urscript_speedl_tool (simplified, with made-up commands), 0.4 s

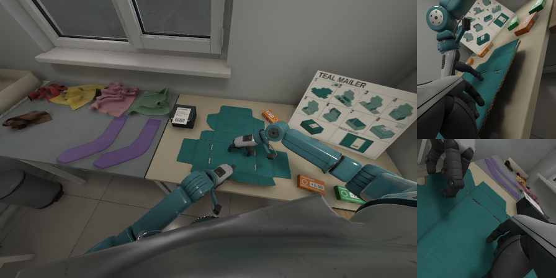R 150 601 332, 0 100 0, -96 0 30, 53, tips 15 0 124, 15 93 125, 6 44 74. L 68 589 200, 11 99 11, -70 16 -70, 33, tips 15 -13 110, 15 -80 111, 6 -44 74. Base. Head -13 56. Camera 617, 0 82 57, 100 0 0

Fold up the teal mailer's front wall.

right: speedl(in_tool([0.000, 0.000, 0.000, 0.00, 0.00, 0.00]), a=5)
right: rq_move(153)
right: set_thumb([0.001, 0.003, -0.001])
right: set_index([0.000, 0.000, 0.000])
right: set_middle([0.000, 0.000, 0.000])
left: speedl(in_tool([-0.057, -0.079, -0.035, 0.08, -0.03, -0.12]), a=5)
left: rq_move(166)
left: set_thumb([0.000, 0.000, 0.000])
left: set_index([0.000, 0.000, 0.000])
left: set_middle([0.000, 0.000, 0.000])
set_base([0.000, 0.000, 0.000])
set_head([0.00, 0.00])
